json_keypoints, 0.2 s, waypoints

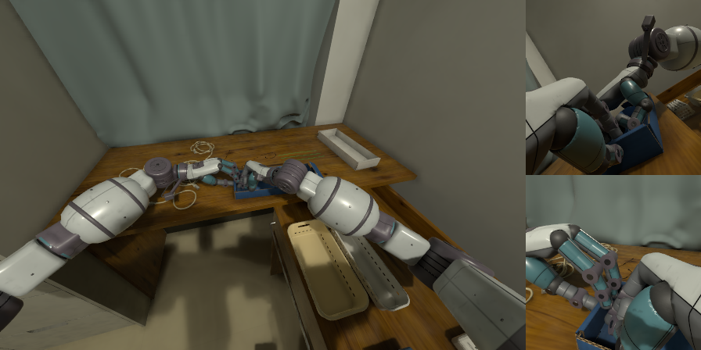R 755 -1 121, 12 57 -81, 97 11 23, 0, tips 30 56 99, 26 61 154, 8 55 93. L 758 32 146, 11 -67 -74, -11 73 -68, 8, tips 22 -48 152, 30 -75 155, 6 -78 155. Base. Head -9 40. Camera 227 -12 613, 76 -11 -64, -15 -99 0
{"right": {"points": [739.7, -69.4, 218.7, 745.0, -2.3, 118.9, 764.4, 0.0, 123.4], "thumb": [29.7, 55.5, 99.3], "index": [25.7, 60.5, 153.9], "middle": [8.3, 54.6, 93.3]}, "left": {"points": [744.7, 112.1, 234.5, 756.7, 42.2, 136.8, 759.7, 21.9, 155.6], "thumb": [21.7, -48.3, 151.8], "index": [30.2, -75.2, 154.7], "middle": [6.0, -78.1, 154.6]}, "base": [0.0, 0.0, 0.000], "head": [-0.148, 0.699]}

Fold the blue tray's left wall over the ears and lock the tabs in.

{"right": {"points": [738.9, -69.3, 214.4, 745.6, -1.5, 115.0, 764.9, 0.6, 119.8], "thumb": [29.1, 54.9, 100.0], "index": [25.8, 58.4, 153.5], "middle": [8.1, 54.1, 94.0]}, "left": {"points": [745.8, 109.3, 224.6, 757.6, 37.2, 128.9, 759.9, 22.5, 142.3], "thumb": [22.1, -50.9, 150.9], "index": [29.2, -68.8, 153.0], "middle": [6.1, -74.5, 153.7]}}
